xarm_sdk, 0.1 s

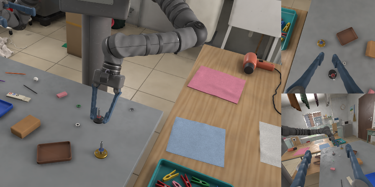R 342 -238 1086, 42 91 -7, 91 -42 -3, 124. L 617 127 879, 40 -12 -91, -28 -96 0, 30. Camera 1353 231 1539, -81 3 -59, -6 99 12
right.set_servo_cartesian([342.5, -238.1, 1086.3, -155.8, -85.6, 40.9])
right.set_gripper_position(850)
left.set_servo_cartesian([617.0, 126.7, 878.7, 180.0, -24.9, -16.4])
left.set_gripper_position(206)

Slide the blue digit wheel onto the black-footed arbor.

right.set_servo_cartesian([342.5, -238.2, 1086.3, -155.7, -85.6, 40.7])
left.set_servo_cartesian([671.5, 138.8, 875.4, 180.0, -25.2, -16.4])
